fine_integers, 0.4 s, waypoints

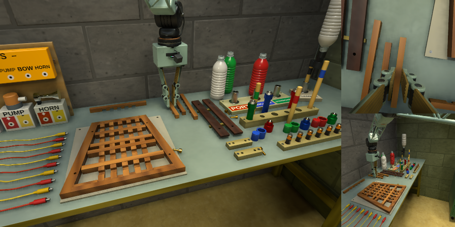R 915 -565 37, 0 0 -100, -1 100 0, 15. Base. Camera 152 -356 429, 84 -23 -50, -27 -96 -2
91480,-56548,3686,-204,31413,-11,1542,0,0,0

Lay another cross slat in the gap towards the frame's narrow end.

91479,-56545,4679,-434,31389,25,0,-2,-21,1
